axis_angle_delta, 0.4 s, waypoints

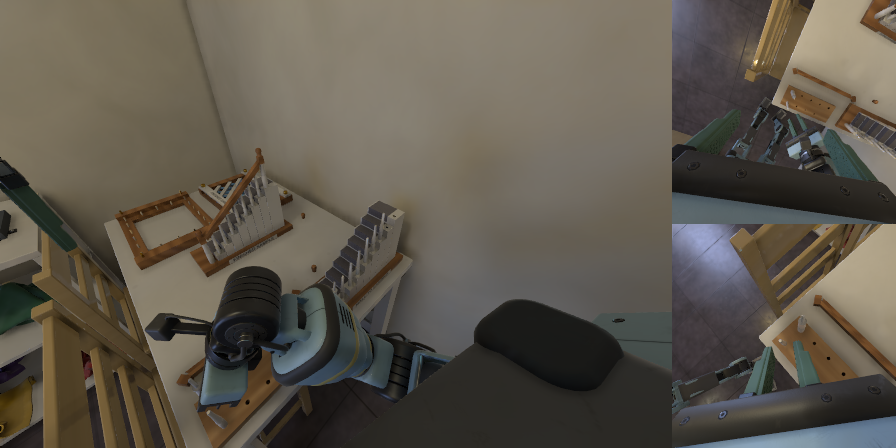R 378 72 186, 12 48 -87, 97 -23 0, 26. L 440 176 451, 0 0 -100, 47 -88 0, 110. Base. Head -29 38. Camera 174 -42 607, 69 -39 -62, -49 -87 0

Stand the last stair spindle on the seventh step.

right position: -0.4 1.8 -2.1; rotation: 0.99 0.10 -0.03 0.8
left position: 0.0 0.0 0.0
base: 0.0 0.0 0.0
